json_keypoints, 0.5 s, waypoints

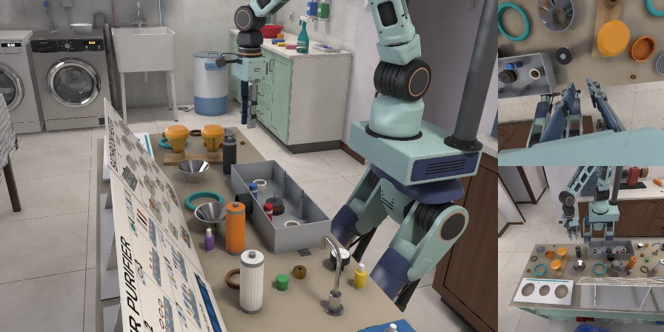R 374 -218 978, 1 0 -100, 13 -99 0, 30. Base. Camera 754 910 1361, -29 -86 -41, -95 31 2
{"arm": {"points": [373.9, -218.6, 1097.6, 371.2, -193.5, 977.7, 377.8, -242.8, 977.5]}, "base": [0.0, 0.0, 0.000]}

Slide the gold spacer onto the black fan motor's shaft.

{"arm": {"points": [331.4, -380.9, 1077.3, 328.3, -357.1, 957.1, 335.7, -406.3, 957.4]}, "base": [-0.1, 0.1, 0.000]}
